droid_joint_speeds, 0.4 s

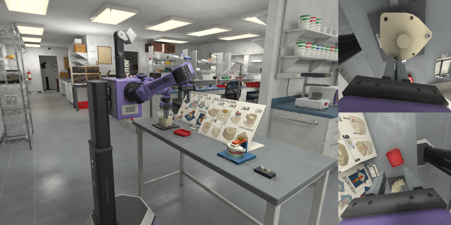R joints 134 56 65 115 79 112 107, 431 -221 262, 0 0 -100, -100 -1 0, 50. L joints 103 19 74 106 -55 -90 0, 407 -9 95, 0 0 -100, 93 -36 0, 9. Torso joints 775. Base. Camera -401 -1299 471, 53 82 -22, 84 -54 1

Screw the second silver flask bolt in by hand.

[0.00, 0.00, 0.00, 0.00, 0.00, 0.00, 0.00, 0.47, -0.32, 0.05, 0.30, -0.01, -0.08, -0.36, -1.99, 0.93, -0.002, 0.000, 0.000, 0.000]
